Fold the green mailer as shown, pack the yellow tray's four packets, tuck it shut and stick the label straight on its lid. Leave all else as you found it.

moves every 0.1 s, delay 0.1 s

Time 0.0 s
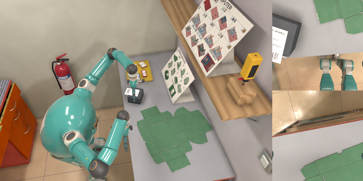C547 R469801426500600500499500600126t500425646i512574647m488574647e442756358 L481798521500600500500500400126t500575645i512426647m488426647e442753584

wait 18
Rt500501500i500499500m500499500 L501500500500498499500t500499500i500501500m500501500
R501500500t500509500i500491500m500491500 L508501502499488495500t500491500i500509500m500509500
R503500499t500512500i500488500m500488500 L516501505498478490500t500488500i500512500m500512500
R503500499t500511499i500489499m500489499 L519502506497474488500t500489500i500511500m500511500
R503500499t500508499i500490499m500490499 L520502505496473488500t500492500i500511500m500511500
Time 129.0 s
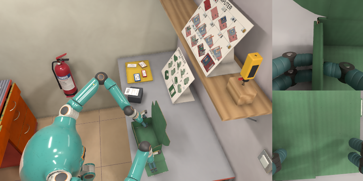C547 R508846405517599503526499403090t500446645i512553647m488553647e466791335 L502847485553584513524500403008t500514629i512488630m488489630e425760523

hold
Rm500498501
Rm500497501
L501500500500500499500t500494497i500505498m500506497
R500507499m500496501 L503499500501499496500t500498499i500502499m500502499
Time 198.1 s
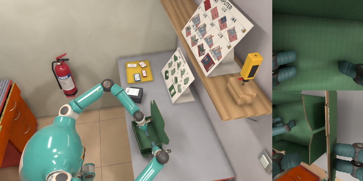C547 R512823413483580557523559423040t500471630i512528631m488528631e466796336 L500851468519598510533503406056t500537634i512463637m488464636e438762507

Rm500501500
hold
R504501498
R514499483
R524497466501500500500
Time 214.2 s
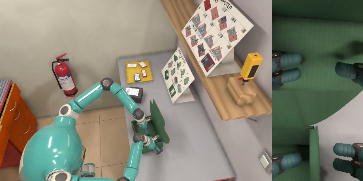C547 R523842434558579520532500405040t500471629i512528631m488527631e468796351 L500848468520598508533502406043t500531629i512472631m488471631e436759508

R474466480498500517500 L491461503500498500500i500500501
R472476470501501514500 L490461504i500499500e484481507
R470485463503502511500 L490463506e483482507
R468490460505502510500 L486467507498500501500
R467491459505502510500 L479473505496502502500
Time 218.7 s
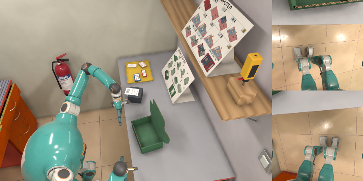C547 R465811379496594535510535407126t500425645i512574646m488574647e435780295 L455811474504594466510466407126t500575645i512425646m488426646e398755545

B503526487
B504528486
B504531484
B504533482
B505535482
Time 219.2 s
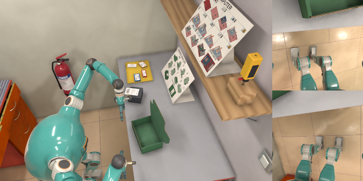C547 R464811387498594535506535406126t500425645i512574646m488574647e430780306 L458811483503594466506466406126t500575645i512425646m488426646e405755557

B505536482
B505536481
B505537480
B505538480
B505539480
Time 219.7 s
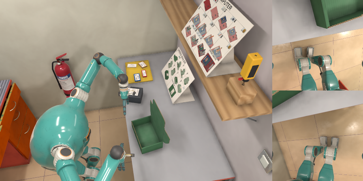C547 R462811401501594535498535406126t500425645i512574646m488574647e422780321 L464811497500594466498466406126t500575645i512425646m488426646e416755573

B505537480
B505536481
B505536481
B505535482
B505534482
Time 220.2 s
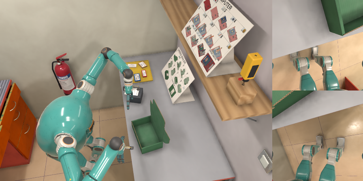C547 R462811414504594535491535407126t500425645i512574646m488574647e416780337 L471811509497594466491466407126t500575645i512425646m488426646e429755590

B504532483
B504530484
B504528486
B503525487
B503522488
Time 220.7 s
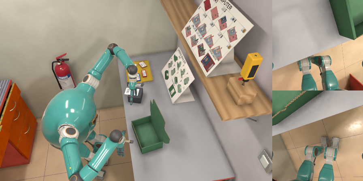C547 R463811425506594534485535407126t500425645i512574646m488574647e412780351 L478811519495594466485466407126t500575645i512425646m488426646e441755602

B502519490
B502516492
B502512494
B501509495
B500506497
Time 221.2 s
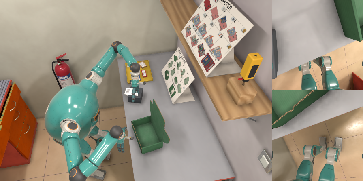C547 R463811430507594534482535408126t500425645i512574646m488574647e410780359 L482811524494594466482466408126t500575645i512425646m488426646e448755609

hold
hold
hold
hold
hold
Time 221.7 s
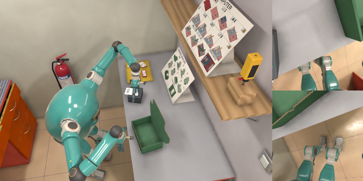C547 R463811431507594534482535408126t500425645i512574646m488574647e409780360 L482811524494594466482466408126t500575645i512425646m488426646e449755610

Rt500505500i500495500m500495500 L500503519504489504500t500495500i500505500m500505500
Rt500513500i500488500m500488500 L500506537509478507500t500488500i500513500m500513500
Rt500512500i500488500m500488500 L499507543511474507500t500488500m500512500
Rt500510500i500489500m500489500 L499507543511474507500t500490500i500511500m500511500
Rt500507500i500489500m500489500 L500508542511474506500t500493500i500504500m500504500
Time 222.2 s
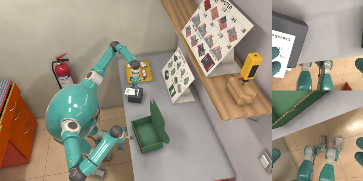C547 R463811431507594534482535408107t500437646i512562647m488562647e409780360 L482814540495597477515478404107t500563646i512438647m488439647e444758615

Rt500505500i500489500m500489500 L501508542511473505500t500495500i500505500m500505500
Rt500505500i500489500m500489500 L500507542511473504500t500496500i500504500m500504500
Rt500506500i500489500m500489500 L499507543511473503500t500501500i500504500
Rt500507500i500488500m500489500 L500508543511473502500t500499500
Rt500508500i500488500m500489500 L500508542511473501500t500501500m500501500
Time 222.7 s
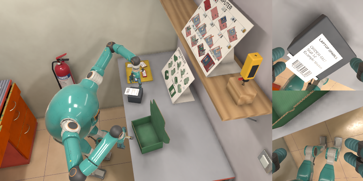C547 R463811431507594534482535408081t500447646i512545647m488545647e409780360 L483818564495600494562499422095t500557646i512445647m488445647e435764622

Rt500509500i500488500m500488500 L500508542511473500500t500493500i500506500m500507500
Rt500509500i500488500m500488500 L500507542511474499500t500498500i500502500m500502500
Rt500509500i500495500m500495500 L499507543511473498500t500492500i500506500m500506500
Rt500510500i500495500m500495500 L499507543511473497500t500502500i500498500m500497500
Rt500512500 L500508543511473496500i500497500
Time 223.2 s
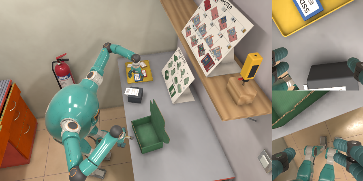C547 R463811431507594534482535408055t500459646i512531647m488531647e409780360 L483822586496599510591508459087t500553646i512449647m488449647e427769626

Rt500502499i500496499m500496499 L500508542511474495500e488507504
Rt500509498i500492498m500491498 L500508542511474495500e489509504
Rt500503499i500498499m500498499 L500507539510476494500
Rt500510498i500495499m500495499 L500504524506486496500
Rt500500501i500504501m500504501 L500501508
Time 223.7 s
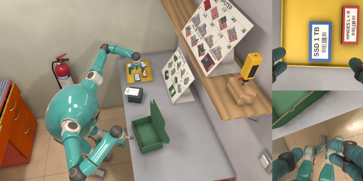C547 R463811431507594534482535408036t500471645i512524646m488524646e410780360 L484826611496596528599501512092t500555646i512446647m488446647e420773628

Rt500499501 L500500500501500500500
hold
L500500499500500500500
hold
R499499500
R499498500
hold
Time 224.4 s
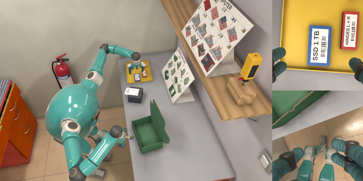C547 R463811431507594534482535408039t500471645i512528646m488528647e409780360 L484826612496596529599500514092t500555646i512446647m488446647e419773628

hold
hold
L500507506496500499500t500491500i500507500m500507500
L500514512491500498500t500487500i500511500m500512500
L500517515489500498500t500489499i500511500m500511500
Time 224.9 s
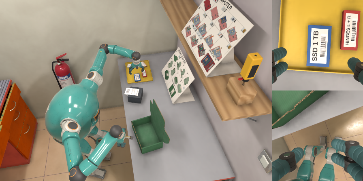C547 R463811431507594534482535408039t500471645i512528646m488528647e409780360 L484828613497597525599500514084t500551646i512450647m488450647e418773629

L500517514490501498500t500498500i500502500m500502500
L500517514490500498500t500506500i500502500m500502500
L500517513490500498500t500503500i500503500m500502500e490508502
L499523508494500499500t500498500e496506501
L500527502t500495500e501501500
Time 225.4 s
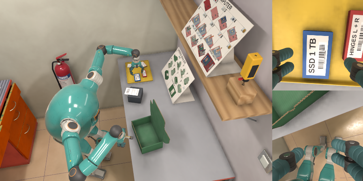C547 R463811431507594534482535408039t500471645i512528646m488528647e409779360 L484838620500600506599500514073t500548646i512458647m488458647e411777630

L500524500e502501500
L500517500t500495499i500505499m500505499
L500510500t500488498i500511499m500511499
Lt500499500i500499500m500499500
hold
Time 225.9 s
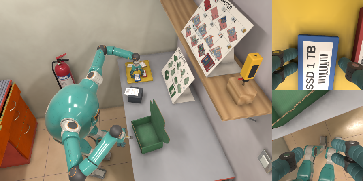C547 R463811431507594534482535408039t500471645i512528646m488528647e409779360 L484848620499600505599500514059t500539645i512463646m488463646e412777630

Lt500506501m500494501
Lt500503500m500495501
Lt500501500
L499502500m500496500
L499504500
hold
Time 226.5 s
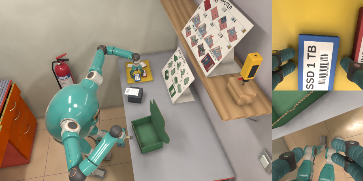C547 R463811431507594534482535408039t500471645i512528646m488528647e409779360 L484848620499600505599500514066t500542646i512459647m488460647e412777630

R500500500 L500504500m500496501
hold
hold
Lt500496500i500504500m500503501
L499503500t500495500i500505500m500505501
Lt500495500i500505500
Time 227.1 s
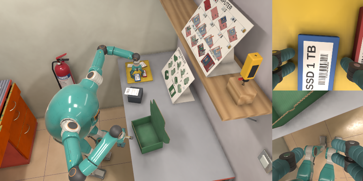C547 R463811431507594534482535408039t500471645i512528646m488528647e409779360 L484848620499600505599500513065t500542646i512460647m488459646e412777630

Lt500495500i500505500m500505501
Lt500495500i500505500
Lt500495500i500505500m500505500
Lt500500499i500499500
Li500499500
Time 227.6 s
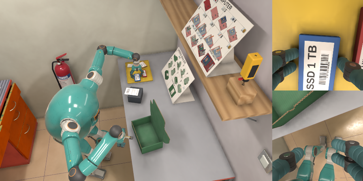C547 R463811431507594534482535408039t500471645i512528646m488528647e409779360 L484848620499600505599501513056t500536646i512466647m488461646e412777630

hold
Li500501500m500500501
Lt500495500i500504499m500503500
Lt500491499i500507499m500506500
Lt500490499i500508499m500509500
Li500508499
L501502501t500491499i500511499m500509500
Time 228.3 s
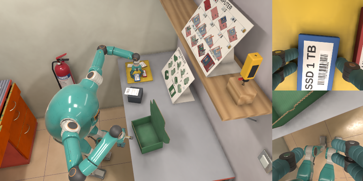C547 R463811431507594534482535408039t500471645i512528646m488528647e409779360 L484848620499600505599501513052t500533645i512465647m488463646e412777630

Li500511498
hold
Lt500491498i500511498
hold
L500500500
L500487500
L501472498500501500500
L500464484500504500500e499501500
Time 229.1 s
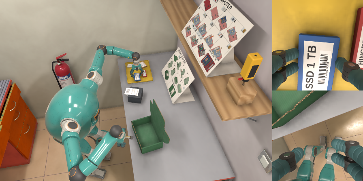C547 R463811431507594534482535408039t500471645i512528646m488528647e409779360 L484844620499600505599500513051t500534645i512466647m488465647e411777630

L498464468500508500500e502501500
L497469454500512500500e508497499
L498475447499513500500e515494498
L497477445499514501500e521491496
L497478444499514500500e525488494
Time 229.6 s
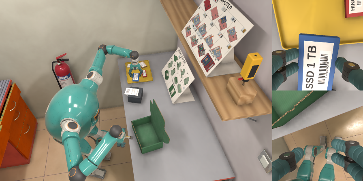C547 R463811431507594534482535408039t500471645i512528646m488528647e409779360 L482827598501600505600500494051t500534645i512466647m488465647e415776630

L498483442499514500500e529485492
L500488442499514500500e534481488
L501494441499514501500
L502497439499515500500
L502499439499514500500
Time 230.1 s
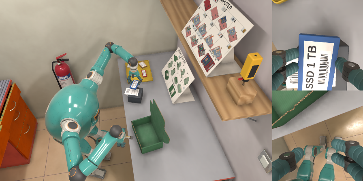C547 R463811431507594534482535408039t500471645i512528646m488528647e409779360 L481820566501600505594500467051t500534645i512466647m488465647e432766623

L501498439499514500500
L501498439499514500500e542475461
L502499440499514500500e539476457
L503499440499514500500e537480453
L504499439499515500500e535484450
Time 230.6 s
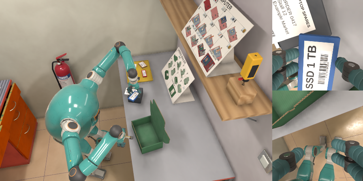C547 R463811431507594534482535408039t500471645i512528646m488528647e409779360 L481819532502600504582500443051t500534645i512466647m488465647e455753604

L506501440499515500500e531488448
L509503440500514499500
L512504442500514499500
L514503442499514500500
L519503444499514500500e516504447
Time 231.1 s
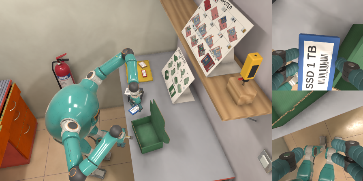C547 R463811431507594534482535408039t500471645i512528646m488528647e409779360 L485820499503600503563501422051t500534645i512466647m488465647e471747573

L523503444499515499500
L525503445500514499500
L526503446500514499500
L526504446500514499500
L524507448500513498500
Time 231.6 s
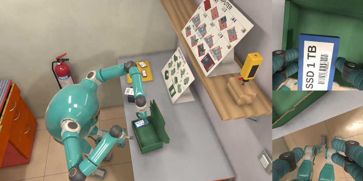C547 R463811431507594534482535408039t500471645i512528646m488528647e409779360 L497822467504600502540501408051t500534645i512466647m488465647e477753542

L519522457499508499500
L514539467
L509549482500500499500
L504549494
L502535500
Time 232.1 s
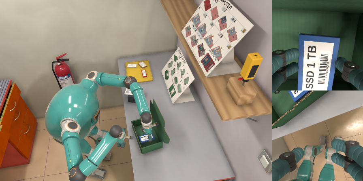C547 R463811431507594534482535408039t500471645i512528646m488528647e409779360 L504840449504600502531501405051t500534645i512466647m488465647e476768518

L501521501
L501509501
Le499496499
L500500500
hold
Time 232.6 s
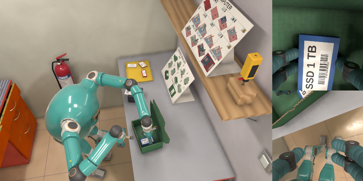C547 R463811431507594534482535408039t500471645i512528646m488528647e409779360 L504848449505600502531500405051t500534645i512466647m488465647e477773517

hold
L500502500
L500504500
hold
hold
Lt500492498i500507499m500504499
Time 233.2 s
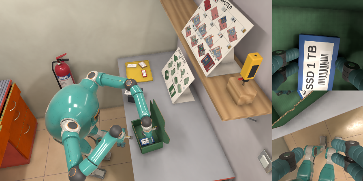C547 R463811431507594534482535408039t500471645i512528646m488528647e409779360 L504848449505600502531500405051t500534645i512467647m488466646e477773517

Lt500497500i500502500m500501500
Lt500501500i500499500m500499500
Lt500502500i500498500m500498501
Lt500503500i500497500m500496501
Lt500504500i500496500m500495501
Lt500506500i500495500m500492501
L500503501t500504500i500496500m500492501
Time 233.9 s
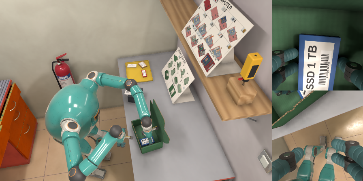C547 R463811431507594534482535408039t500471645i512528646m488528647e409779360 L504848449504600502531500405057t500538645i512463647m488464646e477773517

Lm500491501
Lm500491501
Lm500491501
Lm500491501
L500500500t500501500m500491501
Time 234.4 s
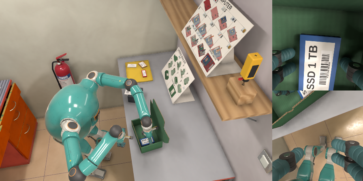C547 R463811431507594534482535408039t500471645i512528646m488528647e409779360 L504848449505600502531500405064t500541646i512460647m488461646e477773517

L500483501m500490501
L500464501t500502500
L499454502t500501500m500504500
L497455506m500507500
L494459515
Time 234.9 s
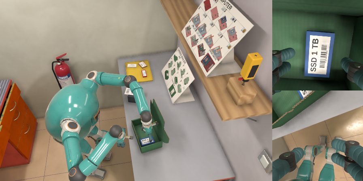C547 R463811431507594534482535408039t500471645i512528646m488528647e409779360 L503833450505600502531500405069t500542646i512460647m488454647e476767519

L492467523
L495480517
hold
hold
hold
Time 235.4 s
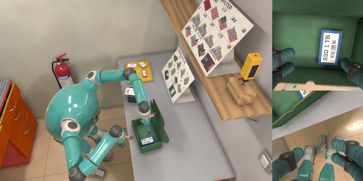C547 R463811431507594534482535408039t500471645i512528646m488528647e409779360 L501821457505600502531500405067t500542645i512460647m488458647e476757528

hold
hold
L489498525500494500500t500505500i500494500m500496500
L478497550501487501500
L474496560501484502500
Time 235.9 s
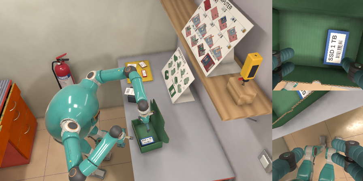C547 R463811430507594534482535408039t500471645i512528646m488528647e409779360 L498821464505600502537500407071t500545646i512457647m488457647e477756532

L474496559502484502500e493482555
L474496558502485502500
L475496558502485502500
L480497561503484501500
L485499562503484501500
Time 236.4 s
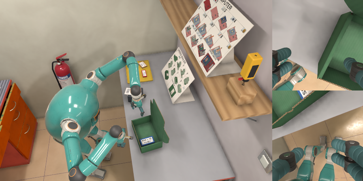C547 R463811431507594534482535408039t500471645i512528646m488528647e409780360 L485819497502600506562504422076t500547646i512454647m488455647e474747564

L488501564503484502500e477501555
L491501563503485501500e474504553
L496501563503485501500e471508552
L500502563503485501500
L502502564503485500500
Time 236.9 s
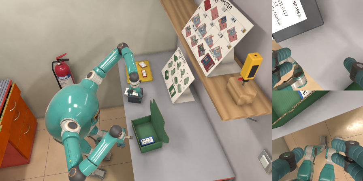C547 R463811431507594534482535408039t500471645i512528646m488528647e409779360 L482819532498599510582507444076t500547646i512454647m488455647e461749594

L503501564503485500500
L503502564504485500500
L504502563504485500500
L504502564504485500500
L503502563504485500500
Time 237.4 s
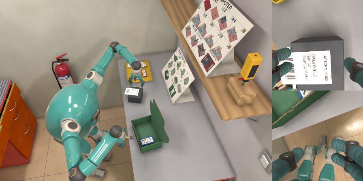C547 R463811431507594534482535408039t500471645i512528646m488528647e409779360 L484820567495599514595509470076t500547645i512454647m488455647e443761616

L504503564504485499500
L506503563504485499500
L507504562504485499500
L508505562504485499500e485511507
L508505563504485499500
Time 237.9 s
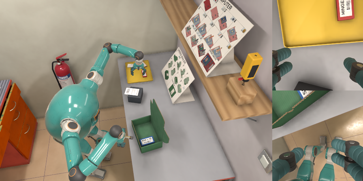C547 R463811431507594534482535408039t500471645i512528646m488528647e409779360 L488822603491598518600509500076t500547646i512454647m488455647e427769626

L508505562505486498500
L508505562505486498500
L508505563505485498500
L509505563505485498500
L509505563505485498500
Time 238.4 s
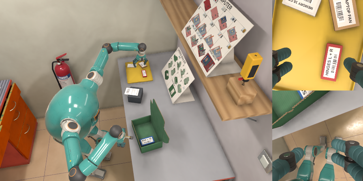C547 R463811431507594534482535408039t500471645i512528646m488528647e409779360 L492825637488597522596506528076t500547645i512454647m488455647e424771627

L509505563505486497500
L508504558506487497500
L506502536504492498500
L504500512502498499500
hold
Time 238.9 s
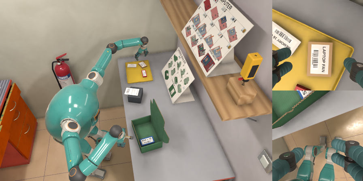C547 R463811431507594534482535408039t500471645i512528646m488528647e409779360 L496827664485596525587501549076t500547645i512454647m488455647e434769623

hold
L502500499
hold
L502500498
hold
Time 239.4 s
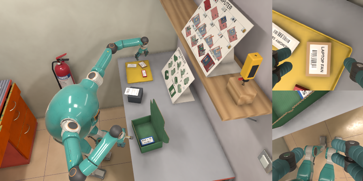C547 R463811431507594534482535408039t500471645i512528646m488528647e409780360 L496827664486596526588500548076t500547646i512454647m488455647e435769623

L501500499
hold
hold
L502511498494499497500t500497500i500503500m500502500
L504521497488499493500t500495500m500503500
L504525498486499492500t500498500i500502500m500502500
